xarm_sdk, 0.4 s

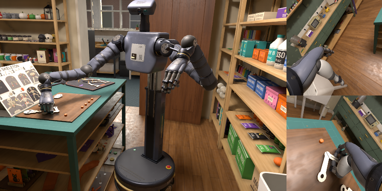R 667 -202 877, 0 0 -100, 45 89 0, 4, tips 18 32 106, 19 59 108, 7 43 68, -10 40 60, -21 40 55. L 409 460 1125, 0 0 -100, -100 0 0, 96, tips 15 12 123, 21 -106 124, 4 -106 125, -13 -107 122, -28 -104 102. Base. Camera 1185 927 1382, -74 -60 -32, -64 77 3
right.set_servo_cartesian([667.3, -202.2, 876.6, 180.0, -0.1, 153.4])
right.set_gripper_position(33)
right.move_thumb(18.1, 32.4, 106.5)
right.move_index(19.5, 59.0, 108.1)
right.move_middle(6.6, 43.4, 68.1)
right.move_ring(-9.9, 40.4, 60.2)
right.move_little(-20.8, 39.6, 54.5)
left.set_servo_cartesian([409.3, 459.9, 1125.3, 179.9, 0.0, -90.0])
left.set_gripper_position(850)
left.move_thumb(15.0, 12.0, 123.1)
left.move_index(21.1, -105.7, 124.2)
left.move_middle(4.0, -106.2, 125.3)
left.move_ring(-12.6, -106.9, 121.5)
left.move_little(-28.2, -104.4, 102.2)
base.move(0.0, 0.0, 0.0)

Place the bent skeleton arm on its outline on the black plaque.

right.set_servo_cartesian([618.3, -258.0, 918.0, 180.1, -0.2, 149.1])
right.set_gripper_position(0)
right.move_thumb(18.6, 38.5, 103.6)
right.move_index(20.3, 51.1, 104.2)
right.move_middle(6.6, 43.4, 64.1)
right.move_ring(-9.9, 41.5, 57.8)
right.move_little(-21.1, 40.4, 52.0)
left.set_servo_cartesian([408.8, 459.8, 1125.6, 180.0, 0.0, -90.0])
base.move(0.0, -0.1, 0.0)
